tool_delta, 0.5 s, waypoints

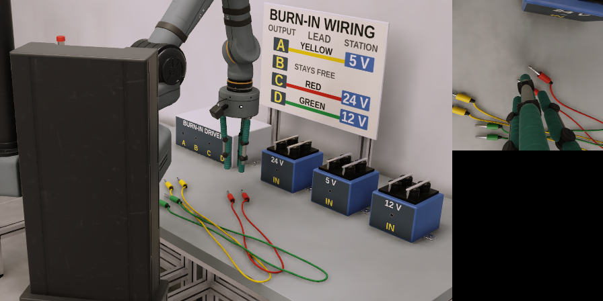R 43 628 1605, -1 100 0, 100 1 7, 30. Base. Camera 714, 1 35 94, 100 -3 0

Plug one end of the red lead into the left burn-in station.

R467548520499500497500 B500500500
